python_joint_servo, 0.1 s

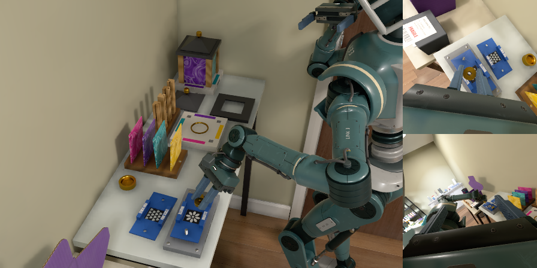R joints 52 -8 -25 144 -113 86 34, 220 78 441, 0 100 -7, 97 -1 -25, 110. L joints 86 120 -102 132 -136 75 90, 245 581 114, 21 56 -80, 93 -36 0, 28. Torso joints 418. Base. Camera -253 1165 974, 50 -59 -63, -76 -65 0
right.servo_j([0.914, -0.140, -0.432, 2.513, -1.979, 1.503, 0.592])
right.gripper.move(0.110)
left.servo_j([1.501, 2.100, -1.773, 2.297, -2.381, 1.304, 1.574])
left.gripper.move(0.028)
torso.move(0.418)
base.move(0.000, 0.000, 0.000)

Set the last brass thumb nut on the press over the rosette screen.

left.servo_j([1.483, 2.105, -1.839, 2.245, -2.429, 1.221, 1.593])
left.gripper.move(0.018)
